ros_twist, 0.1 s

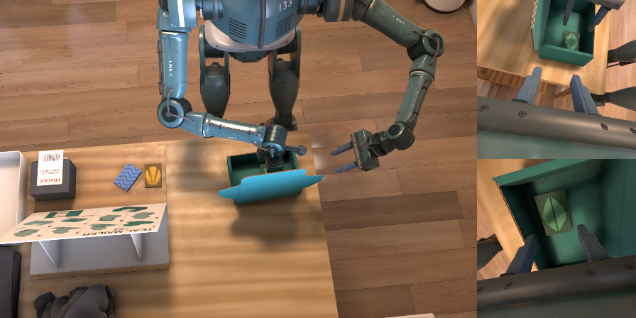R 423 21 839, 0 1 -100, 100 7 0, 63. L 458 215 918, 4 -71 -70, -100 -5 0, 45. Base. Camera 965 -155 2323, -36 5 -93, 8 100 2

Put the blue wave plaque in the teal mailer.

right_twist: {linear: {x: 0.016, y: -0.190, z: 0.065}, angular: {x: -0.06, y: -0.01, z: -0.10}}
right_gripper: {position: 0.063}
left_twist: {linear: {x: 0.000, y: 0.000, z: 0.000}, angular: {x: 0.00, y: 0.00, z: 0.00}}
left_gripper: {position: 0.045}
cmd_vel: {linear: {x: 0.000, y: 0.000}, angular: {z: 0.00}}
